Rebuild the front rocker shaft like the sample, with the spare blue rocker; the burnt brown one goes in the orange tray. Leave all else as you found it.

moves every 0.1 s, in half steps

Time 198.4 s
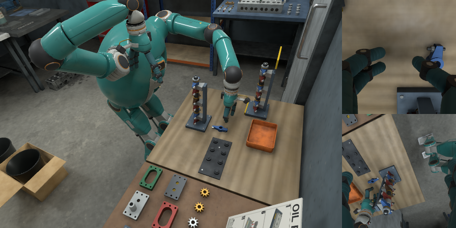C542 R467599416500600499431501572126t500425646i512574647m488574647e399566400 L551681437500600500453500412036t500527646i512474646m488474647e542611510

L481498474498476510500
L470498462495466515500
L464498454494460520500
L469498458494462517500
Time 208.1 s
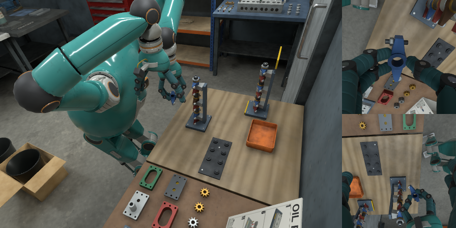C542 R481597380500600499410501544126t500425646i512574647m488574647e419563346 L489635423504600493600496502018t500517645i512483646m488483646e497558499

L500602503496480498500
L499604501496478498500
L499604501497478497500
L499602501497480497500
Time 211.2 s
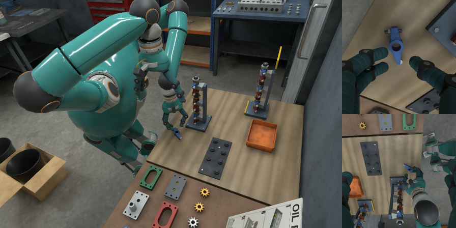C542 R481597380500600499410501544126t500425646i512574647m488574647e419563346 L489675423508599489599494513027t500522645i512478647m488478646e500573486

L500446500501568501500t500497499i500503499m500502499
L500446500501572501500t500498500i500502500m500502500
L501446499501572501500t500496499i500503499m500503499
L501446499503572500500t500500501i500501501m500501501
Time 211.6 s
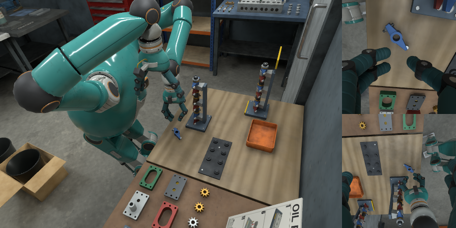C542 R481597380501600499410501544126t500425646i512574647m488574647e419563346 L489663423501599489591495460020t500519645i512481646m488481646e505573495

L501446499503572500500t500496499i500503499m500503499e509500521
L500446500503574500500t500502501i500500501m500500501e507500516
L501446499501574499500i500499500
L501446499501572499500m500499501
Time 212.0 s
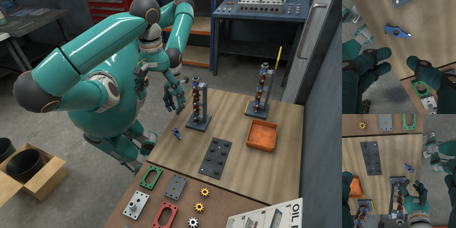C542 R481597380501600499410501544126t500425646i512574647m488574647e419563346 L489650423496600492556495417021t500520646i512481647m488481647e507574499

L501446499501572499500t500501500
L501446499501574499500
L500446500501572499500
L500448500501572499500
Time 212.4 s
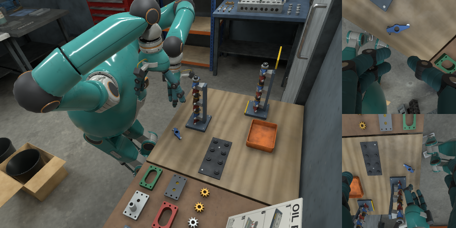C542 R481597380500600499410501544126t500425646i512574647m488574647e419563346 L489638424494600496505496400022t500520646i512481646m488481647e508574499

L504450502500572497500
L506454503499572499500
R501500501t500503500i500497500m500497500 L508458506499574499500e497496497
R507498516500502500500t500512500i500489500m500489500 L511462506500574497500e496494498
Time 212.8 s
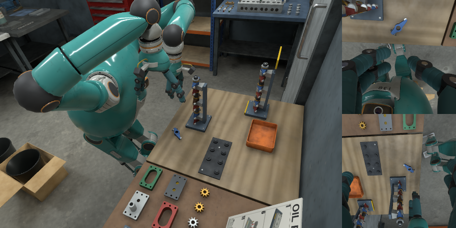C542 R481597381500600499410501544126t500427646i512571647m488571647e419563346 L491628425494600500451497413022t500520646i512481646m488481647e507574498

R515496536500504500500i500488500m500488500 L514462509500572497500
R525496556500506500500t500510499i500489499m500489499 L514464512499572499500
R531498567500508500500t500507499i500490499m500490499e530456546 L518468513499572499500
R529504563501506499500t500506500i500489500m500489500e537474528 L521472516497572497500
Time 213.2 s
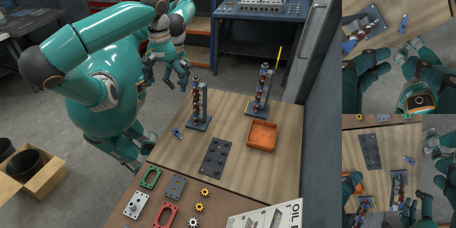C542 R487597393500600499412501548098t500441645i512556646m488556646e423553355 L494620427496600502413498451022t500520646i512481646m488481647e507574499

R523508547501504499500t500506500i500488500m500488500e532488516 L524476516497572497500
R511504526501504499500t500506500i500487500m500487500e518496508 L525478518499572499500
Rt500508500i500488500m500488500 L526480519499572499500e504496518
R500500500t500508500i500488500m500488500 L529482522497572497500e501484524
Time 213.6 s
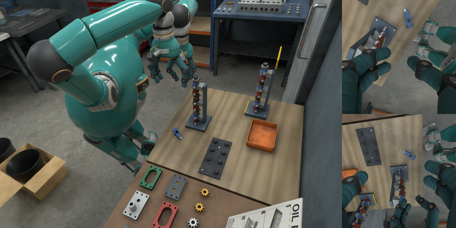C542 R489598398501600499414501550075t500449646i512541647m488541647e427552358 L500616432499600502400499504022t500520646i512481646m488481647e509575502

Rt500509500i500488500m500488500 L530486523497574500500e505494526
Rt500509500i500488500m500488500 L533490526497574500500e505492528
Rt500509500i500489500m500489500 L537494528497572500500e508498531
Rt500511500i500495500m500495500 L539494529497572500500e508500531
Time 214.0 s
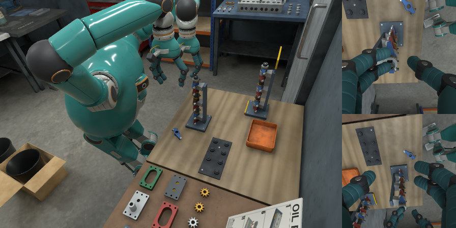C542 R489598398501600499414501550051t500460646i512527647m488527647e427551358 L508613437500600501417499556022t500520646i512481646m488481647e510573509

Rt500512500i500496500m500496500 L539500529497570500500e508502531
Rt500512500 L532510522497554500500e508506526
Rt500508498i500492498m500492498 L521520516499536501500
Rt500502500i500499500m500499500 L510516507500518500500
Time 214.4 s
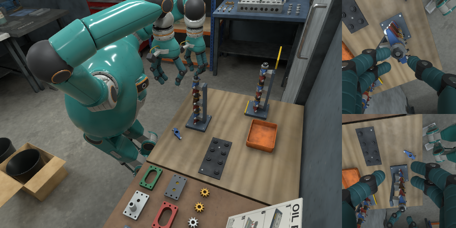C542 R489598398501600499414501550033t500473645i512522646m488522646e427552358 L514616442499600500442500582022t500520646i512481646m488481647e512575515

Rt500508498i500495499m500494499 L503506500
Rt500501501i500503501m500503501
hold
L499502501
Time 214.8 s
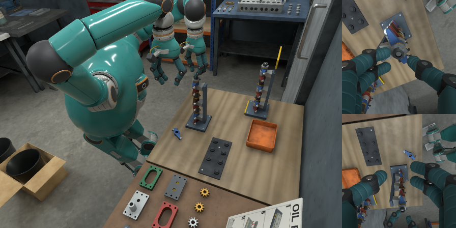C542 R489598398501600499414501550033t500474645i512524646m488524646e427552358 L514616442500600500443500582022t500520646i512481646m488481647e512576515

L499514501
L501526501
L500528500
L500522500t500496500i500503500m500504500
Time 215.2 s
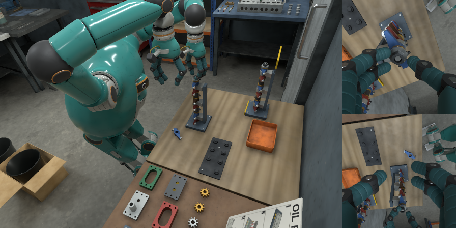C542 R489598398501600499414501550034t500474646i512525647m488525647e427552358 L514621442500600500443500582022t500520646i512481646m488481647e513578515

L499514501500502500500t500495500i500505500m500506500
Lt500495500
L499500501t500495500i500505500m500506500
Lt500495500i500505500m500501499
Lt500497500i500500499
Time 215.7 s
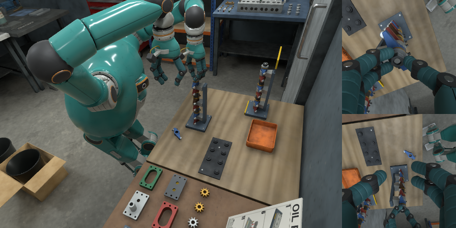C542 R489598398501600499414501550034t500474646i512525647m488525647e427552358 L513622442500600500444500583012t500514646i512485647m488485648e514579516

L499500501500494500500t500495497i500504498m500507497
L499500501500462500500t500490495i500509496m500512496
L500500500501426501500t500487494i500512496m500515495
L500500500501408501500t500486493i500512495m500516494e490476501
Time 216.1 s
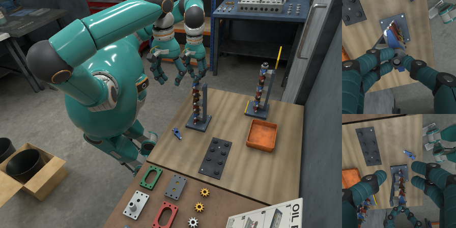C542 R489598398501600499414501550034t500474646i512525647m488525647e427552358 L513623442499600499423500564010t500512645i512486646m488484647e513578516

L499500501501408499500i500512495m500516494
L499500501501438499500
hold
hold
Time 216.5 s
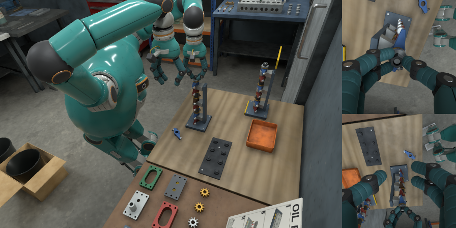C542 R489598398501600499414501550034t500474646i512525647m488525647e427552358 L513623442501600499403501523010t500512645i512486646m488485647e512574516

hold
L499498501501452501500
L500498500501404501500t500488495i500511496m500514495
L500500500501388501500t500489495i500510496m500513495e486472500
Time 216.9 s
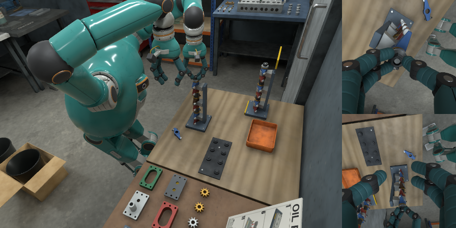C542 R489598398501600499414501550034t500474646i512525647m488525647e427552358 L513623442501600499401501489010t500512645i512486646m488485647e511572516

L500498497501388501500
L501498499501388501500t500489495
R500500500 L501500499500386500500t500490496i500509497m500511496e482470498
L501498499500386500500
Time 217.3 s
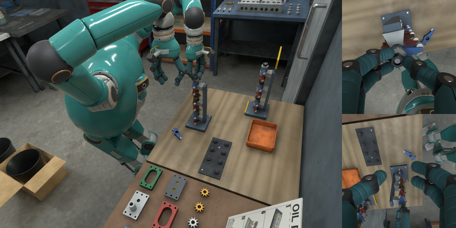C542 R489598398501600499414501550034t500474646i512525647m488525647e427552358 L513623441501600500443500418010t500513645i512486646m488485647e507566515

L501498499500388500500
L503500500500388500500
L503500500500388500500e478470494
L503498500500386500500
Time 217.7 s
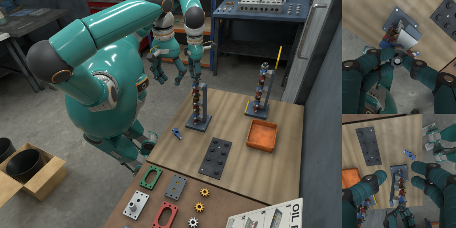C542 R489598398501600499414501550034t500474646i512525647m488525647e427552358 L514623441501600500525500403010t500513645i512486647m488486647e503560514

L503498500500386500500
L503498500500388500500
L504500502500388500500e472470491
L504500502500388500500
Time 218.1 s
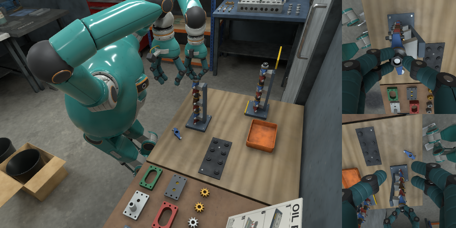C542 R489598398501600499414501550034t500474646i512525647m488525647e427552358 L514622441500600500590500455010t500513645i512486647m488486647e498554513

L503498503501388499500i500508497
L503498503501388499500t500491496e483484494
L503498503500388500500e494494500
L503498503500390500500e493492501
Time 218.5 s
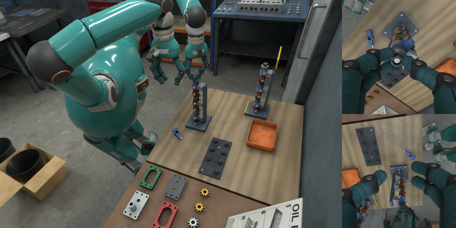C542 R489598398501600499414501550034t500474646i512525647m488525647e427552358 L514622442499600500593500538010t500512645i512486647m488485648e494550512

L500498503501390499500e494492500
L500500503501390499500
L500500503500394500500t500493497i500507497m500509497
L500498500500430500500t500497499i500503499m500503499e486490494
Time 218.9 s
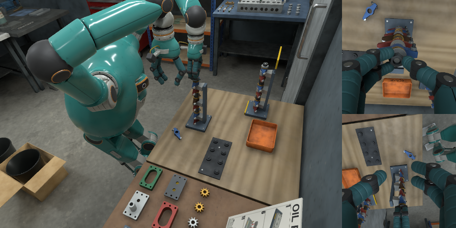C542 R489598398501600499414501550034t500474646i512525647m488525647e427551358 L514622442499600500535501594010t500512645i512485647m488486648e491547511

Lt500501500i500499500m500499500
L501498499500496500500t500502500i500498500m500497500e508508503
L501498499501506499500t500503500i500496500m500496500e513510505
L499500499501544501500t500504500i500496500m500495500e532528511
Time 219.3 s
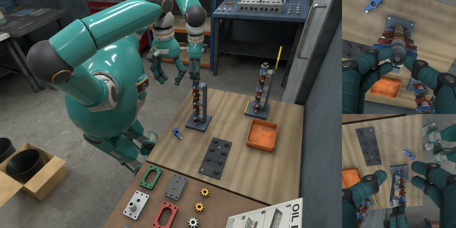C542 R489598398501600499414501550034t500474646i512525647m488525647e427552358 L514622442500600500526500597015t500515645i512483647m488484648e492548511

L499500499500588500500t500504500i500496500
L503502500500610500500t500503500i500499500m500498499
L501500499500614500500t500502500
L499500499500614500500
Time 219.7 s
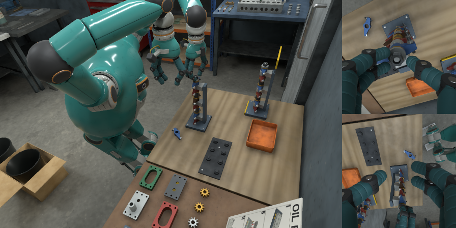C542 R489598398501600499414501550034t500474646i512525647m488525647e427552358 L514622442500600501585500553022t500519645i512480647m488481647e499556514

L499500499499616501500t500501500
L499500499499616501500
L499500499499614499500m500501500
L499500499499614499500
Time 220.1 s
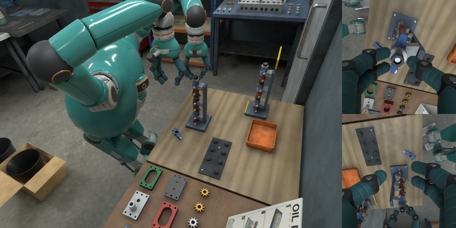C542 R489598398501600499414501550034t500474646i512525647m488525647e427552358 L514622441500600500595500469022t500520645i512480647m488480647e505562515

L499502499500614500500
L497502500500614500500
L497500500500616500500e508514500
L497500500499616501500
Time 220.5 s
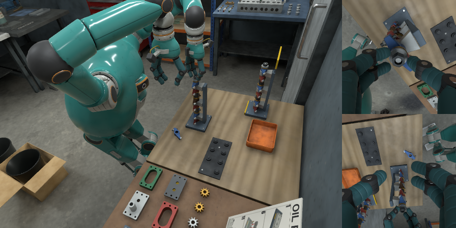C542 R489598398501600499414501550034t500474646i512525647m488525647e427552358 L514622441501600501537500407022t500520645i512480647m488481647e508568515

L497500500499614501500e510518502
L499502501500614500500
L500500500499614499500
L500500500497614500500
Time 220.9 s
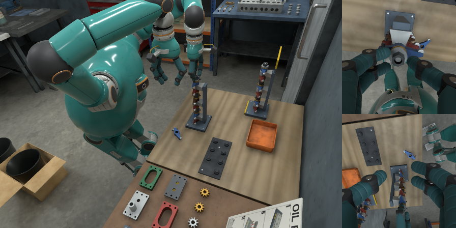C542 R489598398501600499414501550034t500474646i512525647m488525647e427552358 L513622441501600500453500412022t500520645i512480647m488481647e511573515

L499500501499614501500
L499502501500616500500e509520497
L500502500500616500500
L501500501500614500500
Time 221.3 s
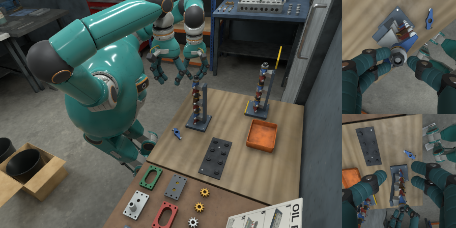C542 R489598398501600499414501550034t500474646i512525647m488525647e427552358 L513622442500600500402500480022t500520645i512480647m488481647e513578515

L500502503499614501500t500497500i500504500m500503500
L500502503497616500500t500495500i500506500m500505500e504510502
L500500503497610500500i500506499m500505500e498494504
L499498501500570500500t500495500i500506499m500505500
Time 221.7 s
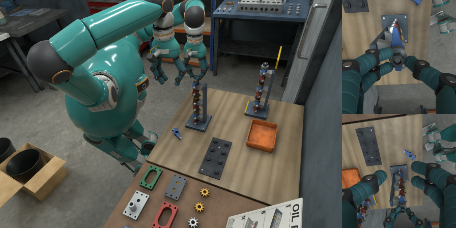C542 R489598398501600499414501550034t500474646i512525647m488525647e427552358 L513622442500600499420500561014t500516645i512485647m488485647e514581515

L499500501500526500500t500495500i500501499m500505500
Lt500495500m500501500
Lt500498499i500504499m500503499
Lt500495497i500507498m500506497
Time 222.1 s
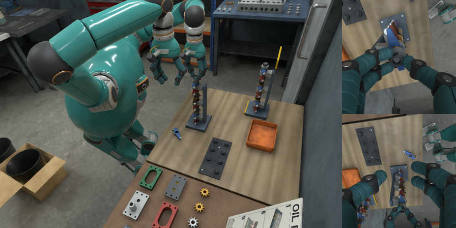C542 R489598398501600499414501550034t500474646i512525647m488525647e427552358 L513622442500600499428500569011t500513646i512484647m488485647e515581516

L499502499501466501500t500491496i500510497m500510496
L497500497503418500500t500491496m500510496
L497500497501392499500e490474501
L497500497500388500500
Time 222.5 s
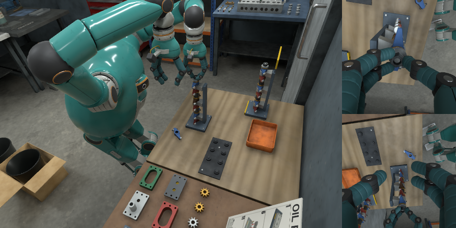C542 R489598398501600499414501550034t500474646i512525647m488525647e427552358 L513622442500600500403500526009t500513645i512486647m488487646e513578515

L500500497500386500500t500491496m500508497
L500500497501386501500t500491496i500508497e487472501
L501500499501386501500
L501500499500386500500
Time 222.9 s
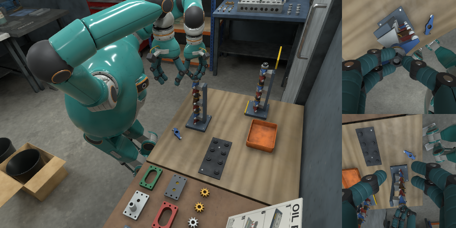C542 R489598398501600499414501550034t500474646i512525647m488525647e427552358 L513622441500600500417500443007t500512645i512487646m488489646e511572516

L501498499501386499500
L503500500501386499500
L503500500500386500500e482468498
L503500500500384500500
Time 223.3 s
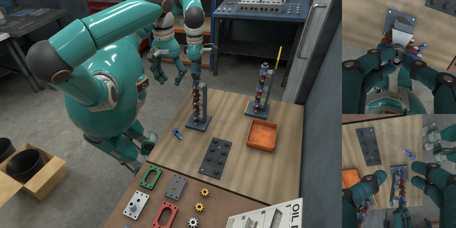C542 R489598398501600499414501550034t500474646i512525647m488525647e427552358 L513622441501600500490500401007t500512645i512487646m488489646e508566515

L504500502501384501500
L504498502501386501500
L503498503501386499500
L503500503501386499500e476468495
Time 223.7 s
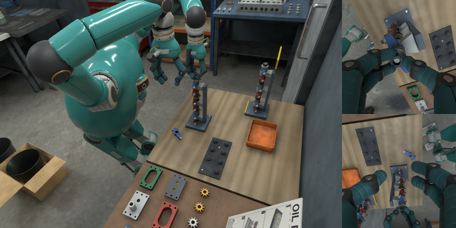C542 R489598398501600499414501550034t500474646i512525647m488525647e427552358 L514622441500600500570500428007t500512645i512488646m488489646e504561515

L503500503500386500500
L501498504500386500500
L501498504503386500500
L501500504503386500500e471468489
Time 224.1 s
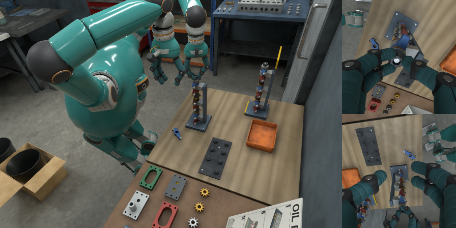C542 R489598398501600499414501550034t500474646i512525647m488525647e427552358 L514622442500600501600500507007t500512645i512488646m488489646e499555513

L500498503500386500500
L500498503500386500500
L500498503500386500500
L500498503501388499500i500507498m500506498
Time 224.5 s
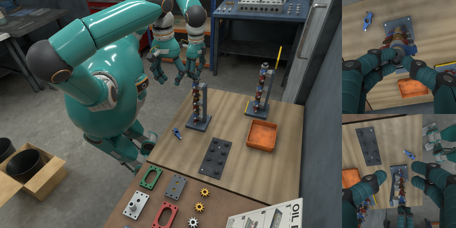C542 R489598398501600499414501550034t500474646i512525647m488525647e427552358 L514622442499600500559501580007t500512645i512487646m488488646e492548511

L499498501501422499500t500496499i500503499m500503499
L501498499500468500500t500501500i500500499m500499500
L501498499t500502500i500499500m500498500e504504502
Lt500503500i500497500m500497500e511510506
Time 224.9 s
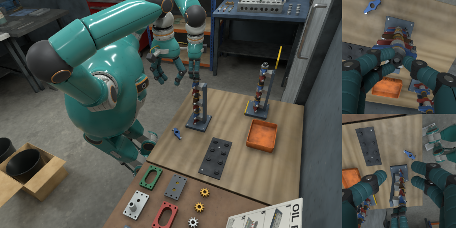C542 R489598398501600499414501550034t500474646i512525647m488525647e427552358 L514622442499600500528500596010t500514645i512486646m488487646e489546510

L500500497500536500500t500503500i500496500m500496500e541534517
L500500497500582500500t500505500i500495500m500495500e559552524
L503500500500608500500i500497500
L500500500500614500500t500503500
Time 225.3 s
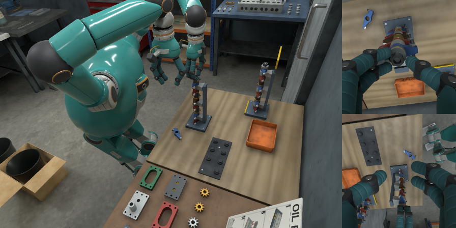C542 R489598398501600499414501550034t500474646i512525647m488525647e427552358 L514622442500600500571500570019t500518645i512481647m488482646e499555514

L497500497500614500500
L500500497499614501500
L501500499499614501500
L500502500500614500500
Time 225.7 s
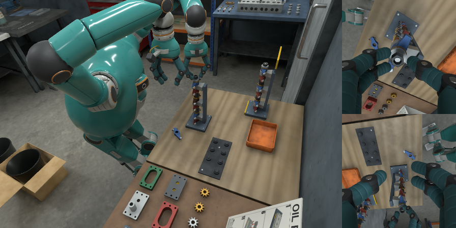C542 R489598398501600499414501550034t500474646i512525647m488525647e427552358 L514621442500600500600500491021t500520645i512481647m488481646e504562515

L499502499499616499500e516522502
L497500497497616500500
L499500499500614500500
L497502500500614500500e510518499
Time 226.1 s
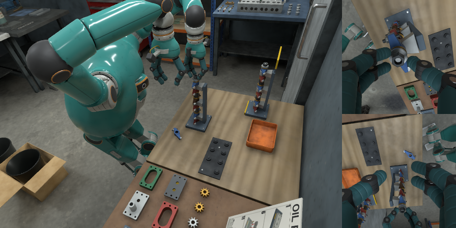C542 R489598398501600499414501550034t500474646i512525647m488525647e427552358 L514622441501600500557500418021t500520645i512481647m488481646e508567515

L497502500499614501500
L497500500499616499500
L499500499499616499500e513524499
L500500500500614500500
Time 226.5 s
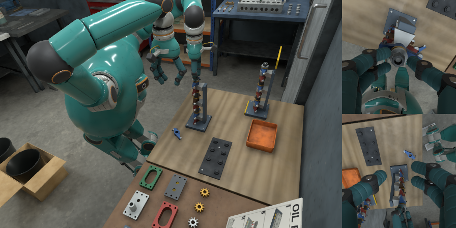C542 R489598398501600499414501550034t500474646i512525647m488525647e427552358 L513622441501600500473500404021t500520645i512481647m488481646e511572515

L499502501500614500500
L499502501499614501500
L499500501499614501500e508520500
L499500501500614500500
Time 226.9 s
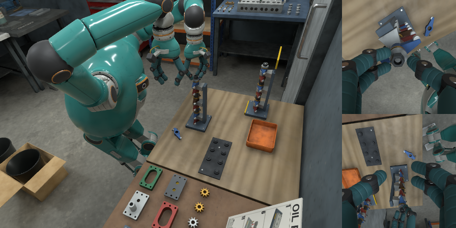C542 R489598398501600499414501550034t500474646i512525647m488525647e427552358 L513622442500600499409500458021t500520645i512481647m488481646e513578515

L500502500499616499500
L501502501499616501500t500499500i500502500m500501500
L500502503499614501500t500495500i500505500m500504500e501504501
L500502503500612500500e498494504
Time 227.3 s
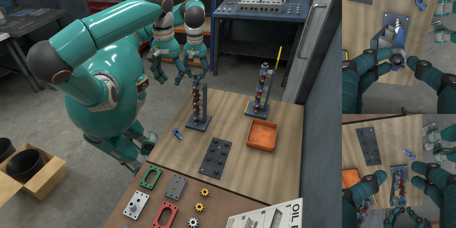C542 R489598398501600499414501550034t500474646i512525647m488525647e427552358 L513622442499600499410500543019t500518645i512483647m488482646e515581515

L498500504499580499500t500495500i500505500m500505500
L499498501500534500500t500495500i500501500m500505500
L501504501501508501500t500495500m500500501
L500500500t500495500i500499500m500499500
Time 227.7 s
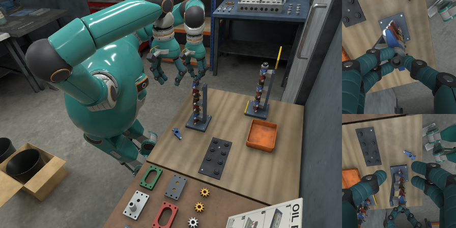C542 R489598398501600499414501550034t500474646i512525647m488525647e427551358 L513622442499600500431500572010t500513646i512485647m488486647e515582515

L500500500500498500500t500497499i500504499m500503499
L499500499500464500500t500494497i500508498m500507498
L500500497500418500500t500491495i500511496m500510496
L500500497501392499500i500509496e490474504
